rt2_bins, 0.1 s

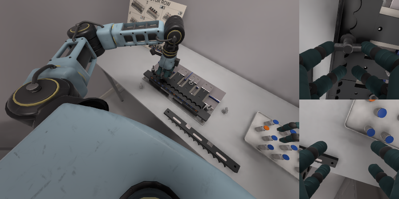R 382 -369 195, 0 0 -100, 20 -98 0, 56, tips 19 -36 131, 19 36 131, -19 36 131, -19 -36 131. L 447 142 129, 0 -1 -100, 100 -1 0, 31, tips 19 22 131, 19 -25 131, -19 -11 128, -19 11 128. Base. Camera 106 31 548, 38 23 -90, 52 -86 0

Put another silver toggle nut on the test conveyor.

0 128 128 128 128 128 128 126 128 128 128 128 128 128 128 128 128 128 128 128 138 129 129 128 128 169 219 128 127 128 128 131 127 128 130 127 128 126 127 128 128 128
